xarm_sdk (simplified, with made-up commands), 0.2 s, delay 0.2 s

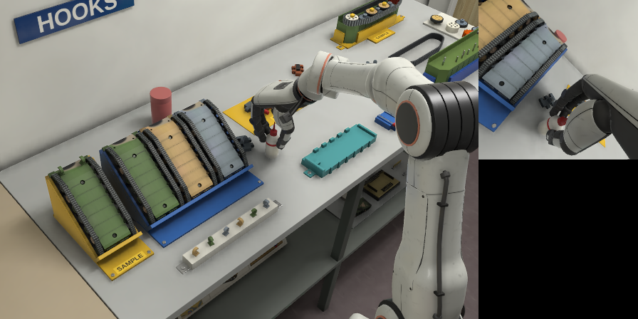R 551 -396 880, -3 -13 -99, 98 -21 -1, 26, tips 21 42 177, 34 89 179, 9 90 178, -14 61 80, -31 60 72. Camera 83 585 1773, 37 -65 -67, -84 -54 6
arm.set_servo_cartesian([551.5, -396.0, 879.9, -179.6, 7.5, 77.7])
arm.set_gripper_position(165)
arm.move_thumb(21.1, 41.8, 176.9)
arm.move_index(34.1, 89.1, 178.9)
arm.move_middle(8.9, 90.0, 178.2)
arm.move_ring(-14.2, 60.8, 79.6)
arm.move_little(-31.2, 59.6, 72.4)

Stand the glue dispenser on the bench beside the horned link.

arm.set_servo_cartesian([550.6, -395.9, 878.8, -179.5, 3.4, 77.2])
arm.set_gripper_position(204)
arm.move_thumb(21.0, 39.1, 177.2)
arm.move_index(34.2, 91.4, 178.9)
arm.move_middle(8.9, 94.0, 178.1)
arm.move_ring(-14.8, 60.5, 79.5)
arm.move_little(-30.4, 58.8, 72.5)
